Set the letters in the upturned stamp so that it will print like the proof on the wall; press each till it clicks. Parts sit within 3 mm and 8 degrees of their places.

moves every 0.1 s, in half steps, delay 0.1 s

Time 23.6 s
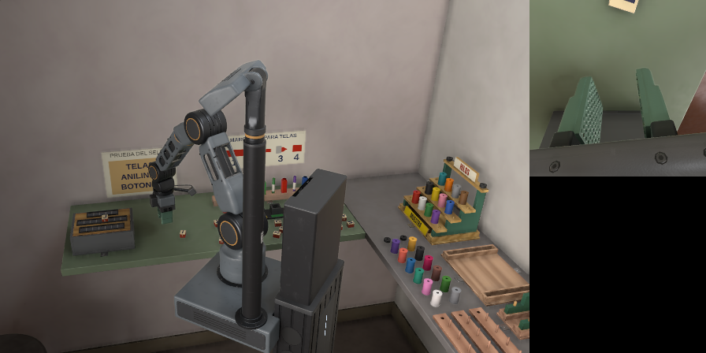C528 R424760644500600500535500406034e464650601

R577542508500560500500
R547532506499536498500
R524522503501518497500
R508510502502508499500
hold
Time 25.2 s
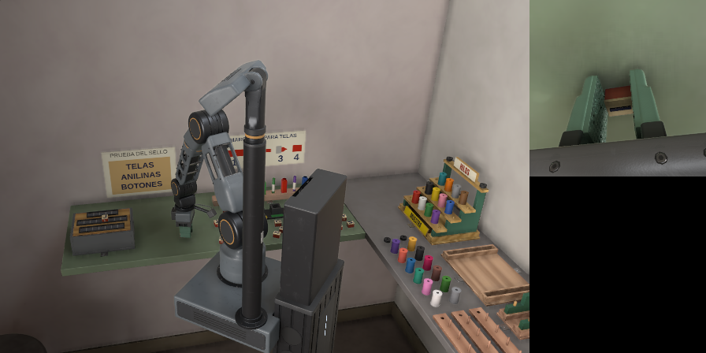C528 R439776645500600500497500400023e465654609

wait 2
R500494500
R497486499
R483472498500498500500
R466460496500496500500
R438450495500492500500
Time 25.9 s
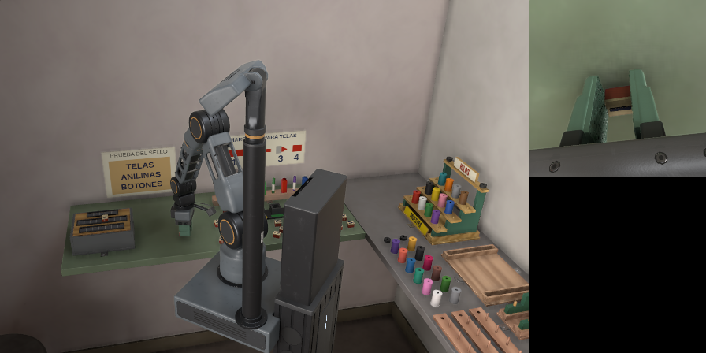C528 R438773645500600500497500400023e466653607

R412444494500488500500
R392442491500486500500
R382442490498484501500
R378446490498484501500
R377450488498484501500
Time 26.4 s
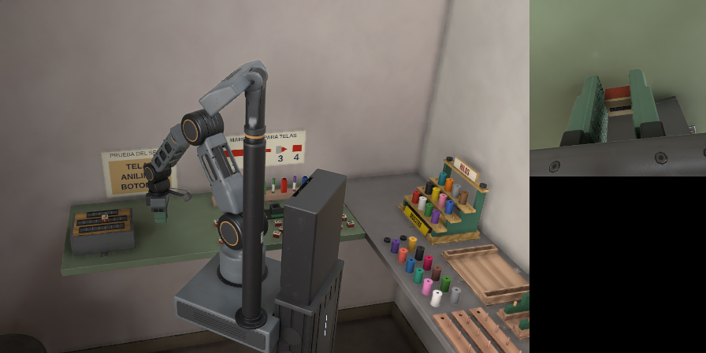C528 R414758643500600500508500400023e461652601

R380462489500484500500
R384474489501484502500
R402490492501488502500
R425500493498490501500
R454506496
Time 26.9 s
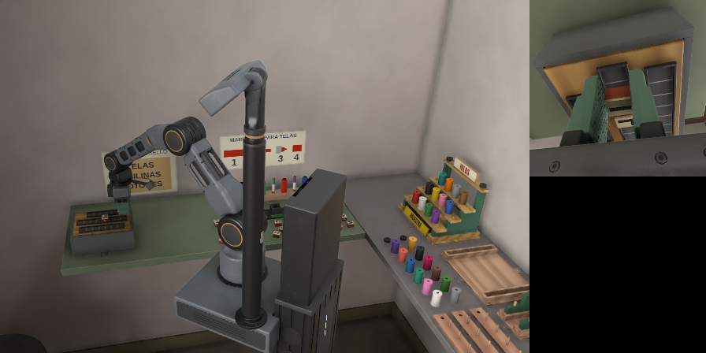C528 R384749640500600500521500402023e448660601

R477506499501498502500
hold
R498500501
hold
hold
R502506499500498500500
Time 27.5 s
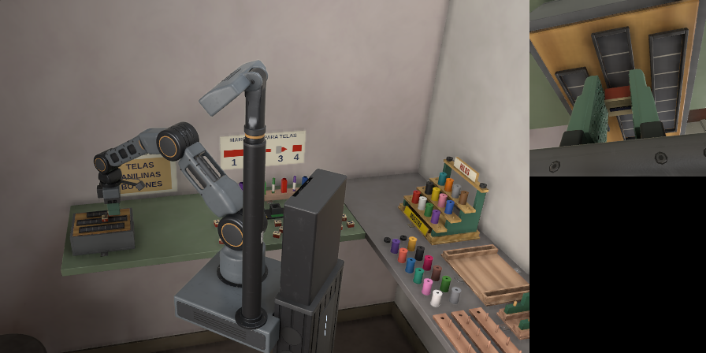C528 R378750640500600500524500403023e443664601

R502514499
R499518498
R499518498
R499516498
R500518500
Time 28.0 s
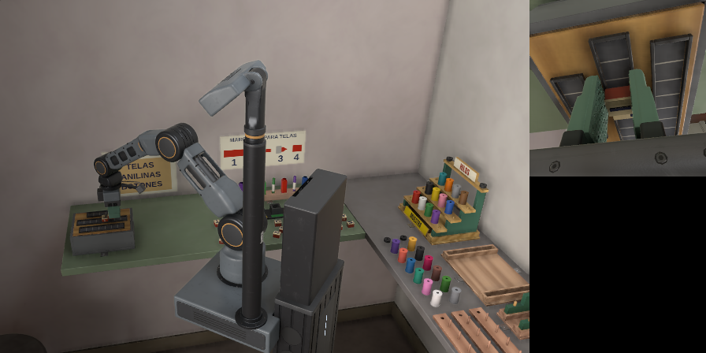C528 R378753640500600500525500403023e443665602

R498522501
R500526500
R500530500
R500538500
R500540500
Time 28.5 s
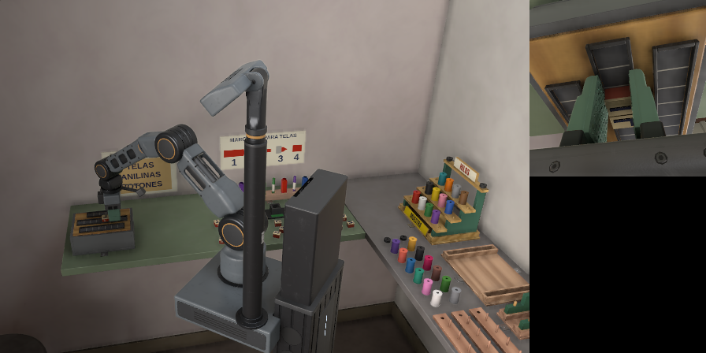C528 R377756640499600500525500403023e441666602

R500538500
R500518500
R500500500
R500496500
R500494500
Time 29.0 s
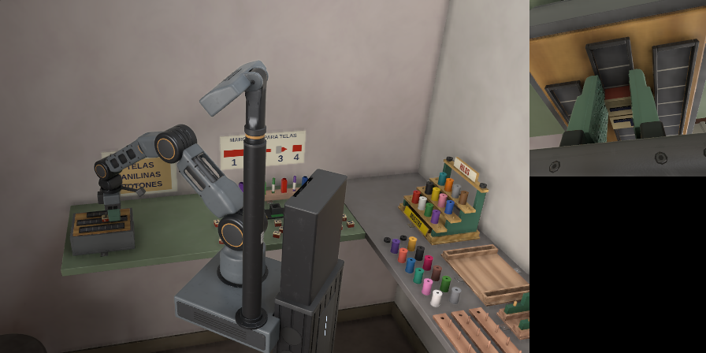C528 R377756640500600500525500403023e442666602

hold
hold
hold
R500502500500500500510
R500506500
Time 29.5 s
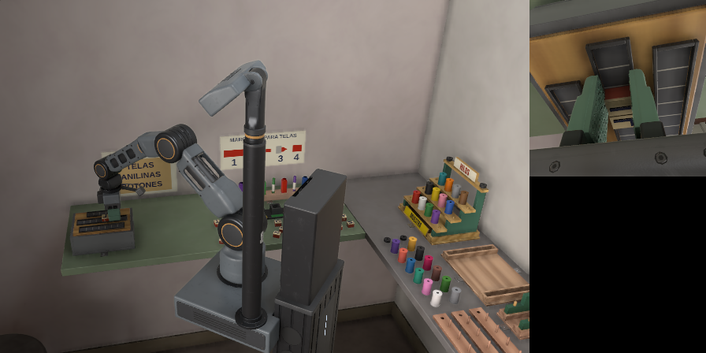C528 R377755640500600500525500403023e442666602

hold
hold
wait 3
R500490500500500500495
R501478502
R504468503
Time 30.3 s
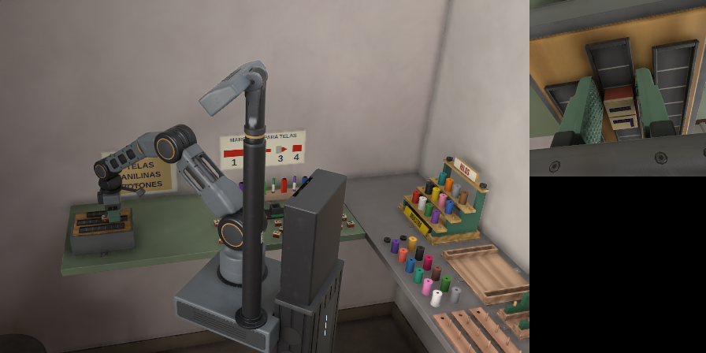C528 R377755640500600500525500403033e442666602

R513468507500504500500
R536476515500510500500
R559490524500518500500
R587498537500526500500
R605500545500530500500
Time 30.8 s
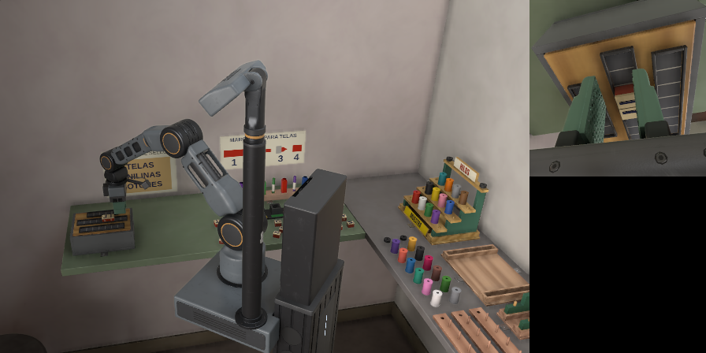C528 R384749643500600500518500402028e447661602

R616498548500534500500
R619498551500536500500
R621500550499536498500
R621500550499534498500
R619500551499534498500
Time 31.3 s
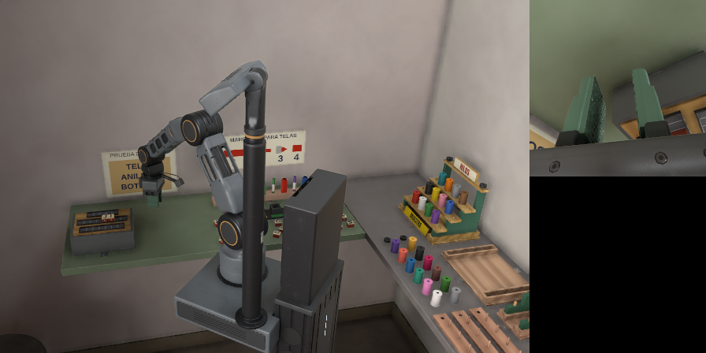C528 R414749655499600500488500401028e463653604

R619500551502534499500
R619500551502534499500
R620500552499536498500
R620500552499536498500
R620500552502534499500
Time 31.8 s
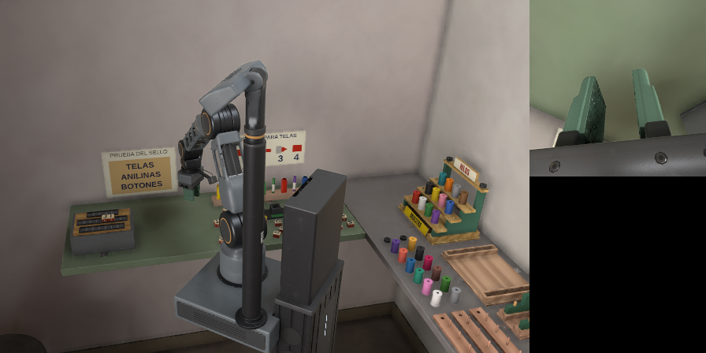C528 R446749668499600500458499409028e476649607

R619500551502534499500
R620500552501534497500
R621502554499534498500
R620506552499536498500
R620512552502536499500
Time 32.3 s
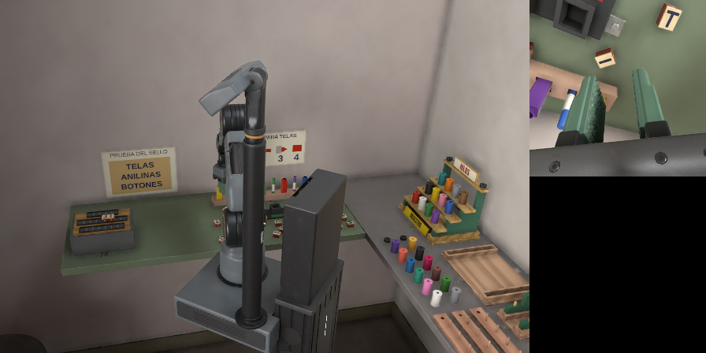C528 R477749681500600500432499427028e487651613

R620518552502534499500
R621524554500534500500
R620530552499534498500
R620534552501536497500
R621536554501536497500
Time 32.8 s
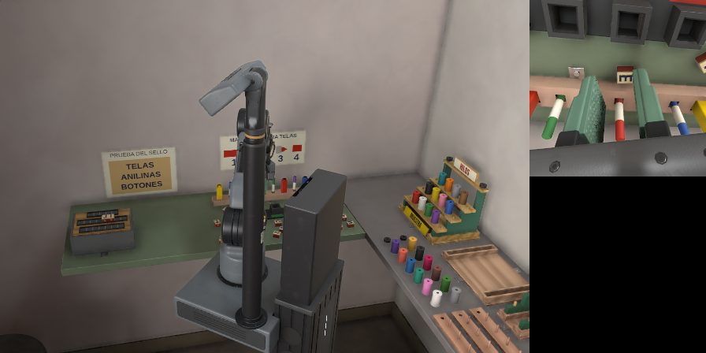C528 R509754694499600500412499452028e500659624

R621538554500534500500
R621538554500534500500
R620536552502534499500
R614534549501534497500
R597532543501528497500
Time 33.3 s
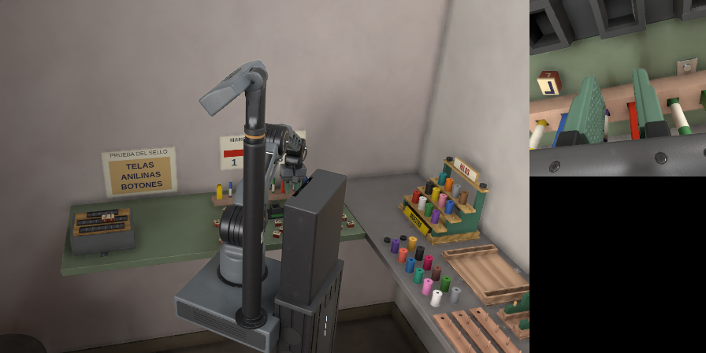C528 R540763707499600500402499482028e515677635

R576528534502522499500
R547520522502514499500
R522512511
R507506505
R501502502500500500500
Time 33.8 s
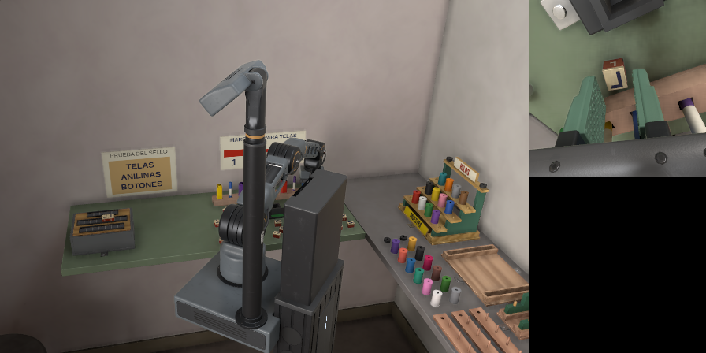C528 R557769714500600500400500499028e524695640

hold
hold
R499510498
R501520497
R501528497
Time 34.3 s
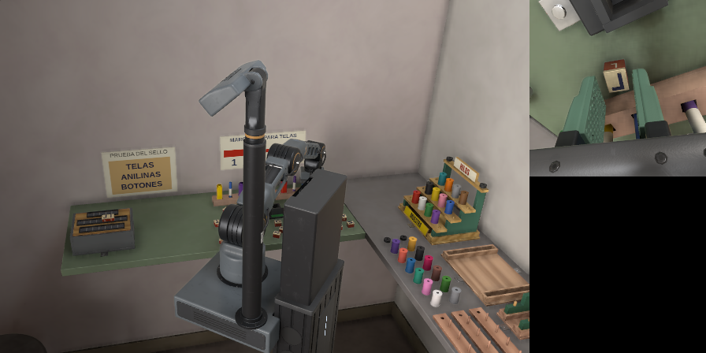C528 R557771714500600500400500499028e524696640

R500526500500500500472
R500518500
R500508500
hold
hold
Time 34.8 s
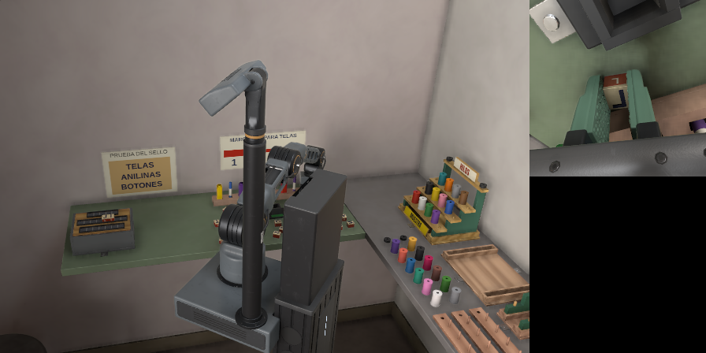C528 R557775714500600500400500499018e525698641

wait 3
R498494501
R496486500500498500500
R483472494500492500500
R465460487500482500500
R438448479500468500500
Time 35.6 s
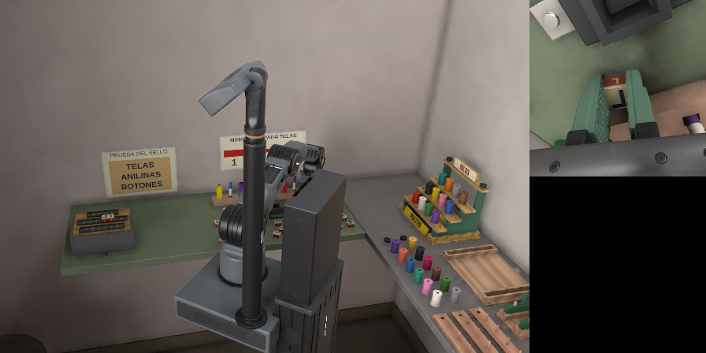C528 R556773714500600500400500497018e524695640

R411444471500456500500
R390442462500446500500
R380442456500440500500
R376446457498438501500
R376452457498438501500
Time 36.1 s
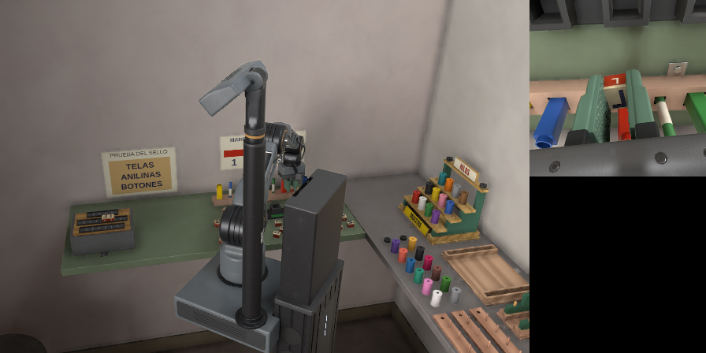C528 R529757705501600501412501452018e508667630

R376464457498436501500
R373474456499436503500
R374486458499438503500
R377496458500438500500
R376500457500436500500
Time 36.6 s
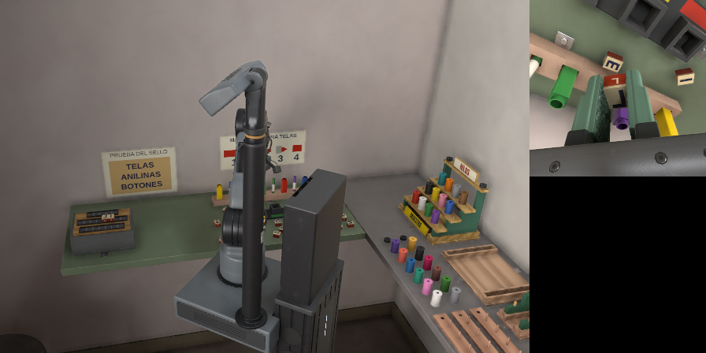C528 R500750695500600500447500415018e496657622

R376500457498436501500
R374500458499438503500
R375500459499438503500
R374500458500438500500
R376500457500438500500
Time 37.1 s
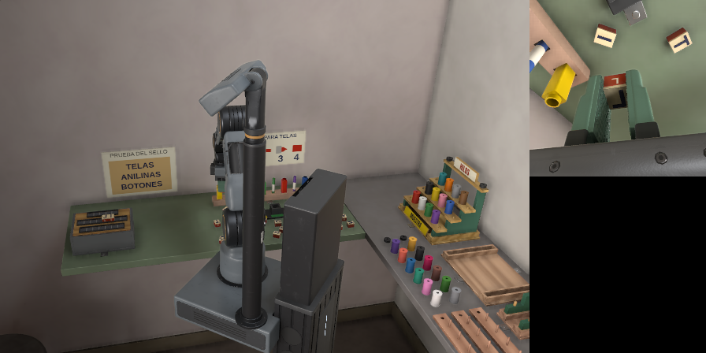C528 R467750683500600500502500400018e483653615

R374500458499436503500
R375500459499436503500
R375500459498438501500
R374500458498438501500
R374500458499438503500
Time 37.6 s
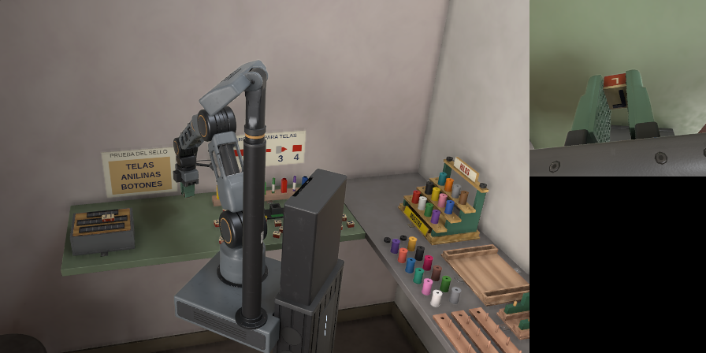C528 R434750672500600500556500417018e470654611

R376500457501438502500
R375500459500438500500
R374500458500436500500
R375502459498436501500
R377500458499438503500
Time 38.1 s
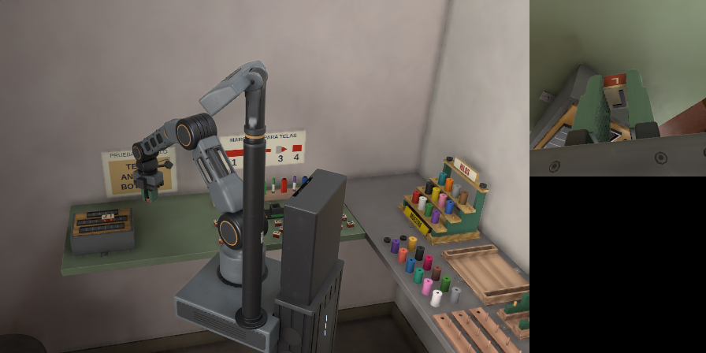C528 R402750661501600500592499461018e455660609

R378502460499440503500
R382502460499442503500
R401502465500450500500
R424500474500462500500
R453500485499476503500
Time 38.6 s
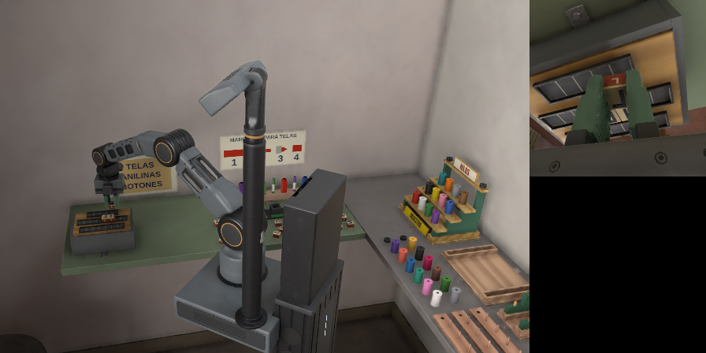C528 R371750651501600500599499513018e438673607

R477500495499488503500
R493498499
hold
hold
R500500500
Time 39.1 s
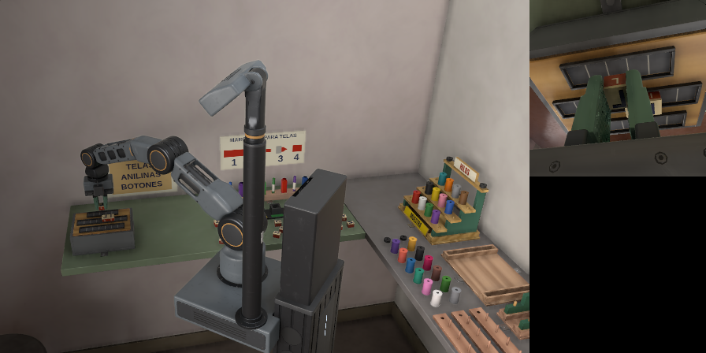C528 R364750648500600500597500524018e435678607

R500502500
R500508500
R501514502
R501518502
R501516502
R500516500
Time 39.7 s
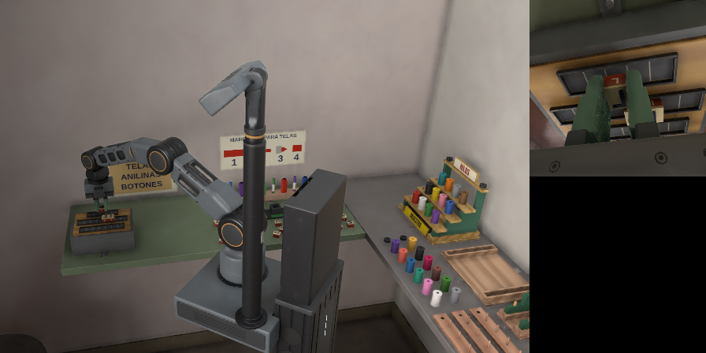C528 R364753649500600500597500524018e434679607

R500518500
R500522500
R500526500
R500530500
R500538500
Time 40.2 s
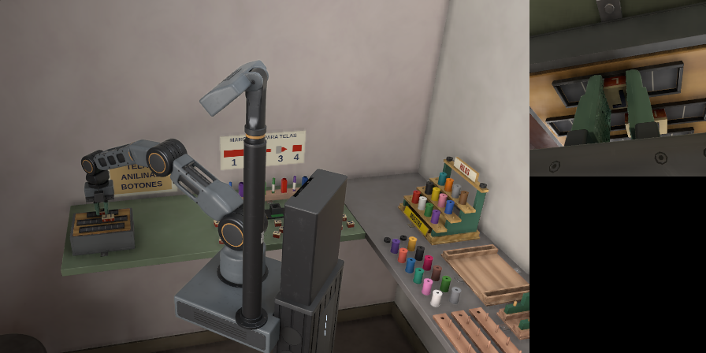C528 R364756649500600501597500524018e433681607

R500540500
R500538500
R500518500
R500500500
R500494500
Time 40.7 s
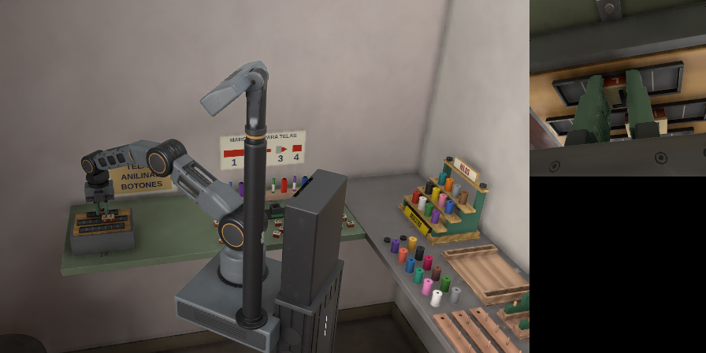C528 R364756649500600501597500524018e433681607

hold
hold
hold
R502500499499500498511
R502504499
hold
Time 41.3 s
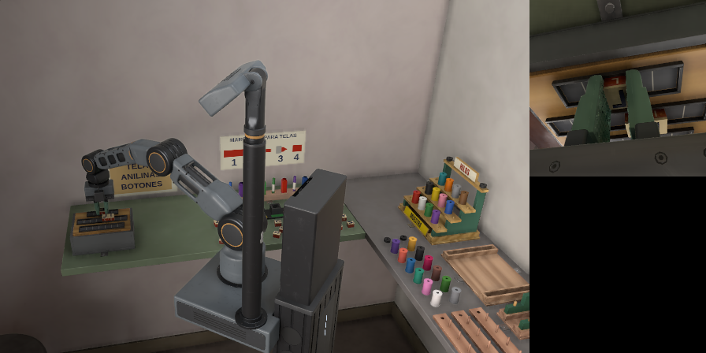C528 R364755649500600500597500524018e434680608

R500502500
R500502500
hold
hold
hold
R500490500501500502505
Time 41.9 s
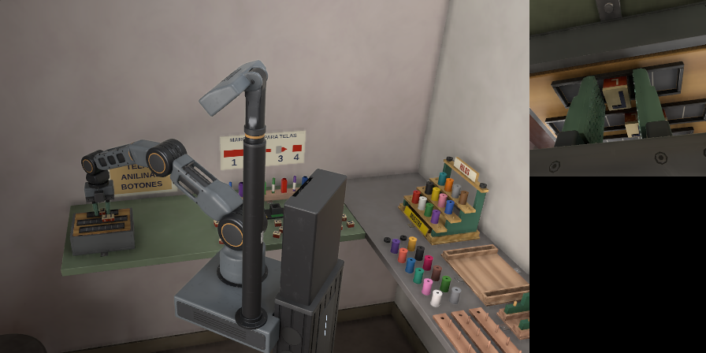C528 R364756649500600500597500524029e433681608

R500478500
R505468502500500500500
R514468501
R539476504
R566490504
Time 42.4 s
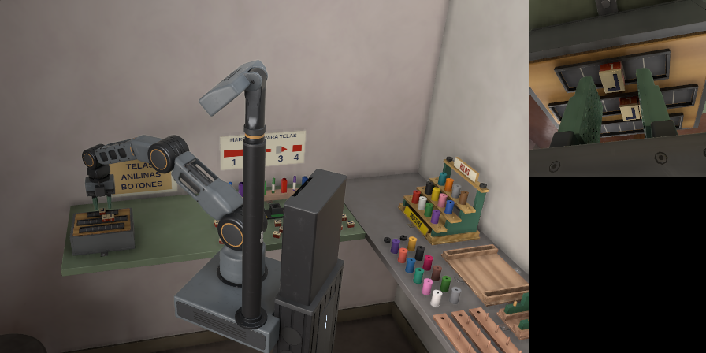C528 R366750649500600500597500524034e435677607

R598496508
R618498508
R631498510
R634500511
R634500511
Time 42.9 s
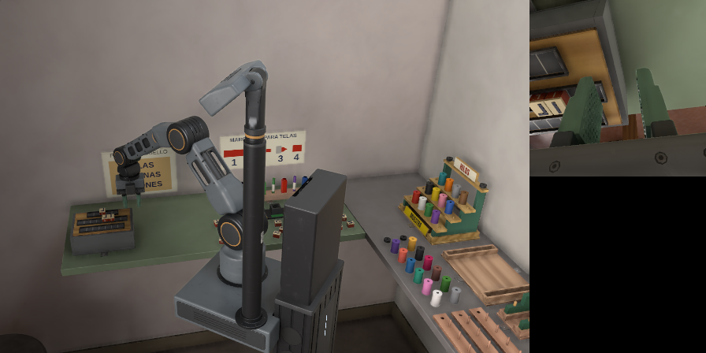C528 R394749651499600500597500524034e451660605

R636500510
R636498510
R634500511
R634500511
R634500511
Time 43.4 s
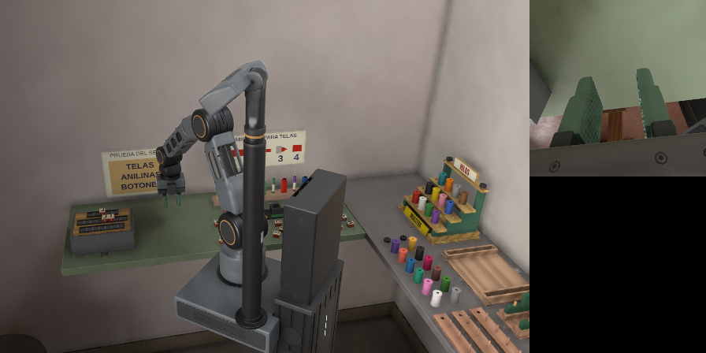C528 R430749653500600500597500524034e469648601

R634498511
R634498511500498500500
R635500512
R635500512
R635500512
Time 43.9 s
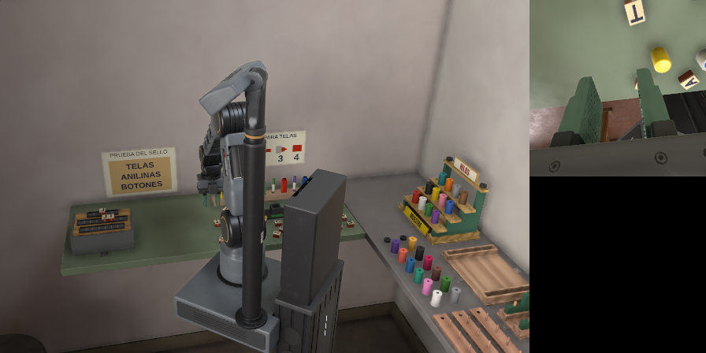C528 R465749655499600500597501525034e484643596

R635500512
R635500512
R635500512
R635502512
R636504514
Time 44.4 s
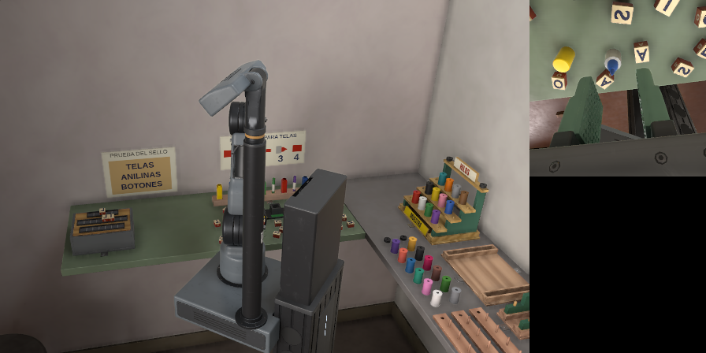C528 R500749658499600500597501525034e494643595

R636510514
R636518514
R637526513
R637530513
R637532512502500499500
